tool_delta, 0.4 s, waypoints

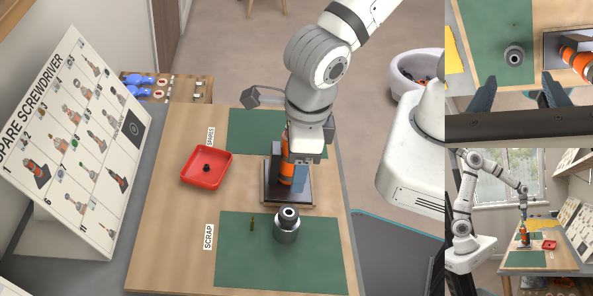R 131 542 507, 0 100 0, 7 0 100, 63. Camera 734, 1 70 72, 100 -1 0

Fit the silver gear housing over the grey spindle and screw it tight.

R501490581501500500500
